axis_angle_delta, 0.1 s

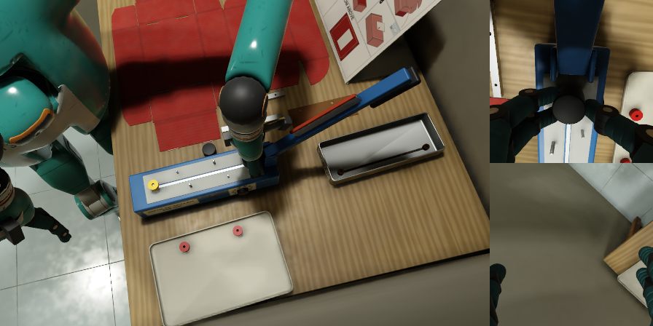R 391 -91 285, 20 -43 -88, -27 84 -48, 126, tips 0 -75 146, 12 74 147, -12 74 147. L 405 314 107, 1 0 -100, 93 -37 1, 21, tips 0 19 144, 12 -19 146, -12 -19 146. Base. Camera 643 172 829, -30 17 -94, 58 81 -5

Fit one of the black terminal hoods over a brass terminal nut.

right position: 0.0 0.0 0.0
left position: 0.0 0.0 -0.2; rotation: 0.24 -0.90 0.36 0.1; gripper: 0.7; thumb: 0.0 -3.1 -1.6; index: 0.0 2.6 -1.1; middle: 0.0 2.6 -1.2
base: 0.0 0.0 0.0
